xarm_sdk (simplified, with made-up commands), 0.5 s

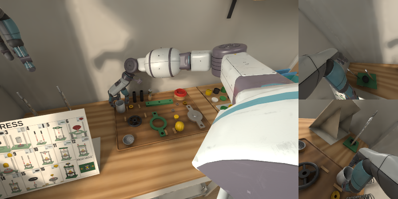R 698 -430 69, 0 0 -100, 51 86 0, 35, tips 22 20 153, 21 96 155, 8 54 93. L 739 -132 455, 0 0 -100, -100 1 0, 119, tips 22 14 152, 30 -130 154, 6 -130 154. Base. Head -52 42. Camera 181 -66 639, 46 -59 -66, -79 -62 0
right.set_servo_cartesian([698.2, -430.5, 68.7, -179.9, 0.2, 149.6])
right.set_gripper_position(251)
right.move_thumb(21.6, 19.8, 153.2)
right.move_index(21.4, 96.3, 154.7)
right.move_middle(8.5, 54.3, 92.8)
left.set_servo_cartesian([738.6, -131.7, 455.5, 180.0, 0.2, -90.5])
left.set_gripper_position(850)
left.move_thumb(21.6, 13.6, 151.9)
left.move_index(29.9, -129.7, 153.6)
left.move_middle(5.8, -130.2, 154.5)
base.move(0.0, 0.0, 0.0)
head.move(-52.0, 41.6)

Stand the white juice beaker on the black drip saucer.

right.set_servo_cartesian([698.3, -430.4, 69.1, -179.9, 0.2, 149.6])
right.set_gripper_position(114)
right.move_thumb(22.5, 34.4, 151.3)
right.move_index(23.7, 80.6, 152.7)
right.move_middle(8.5, 53.3, 88.8)
left.set_servo_cartesian([739.0, -131.8, 455.0, 179.9, 0.2, -90.5])
base.move(0.0, 0.3, 0.0)
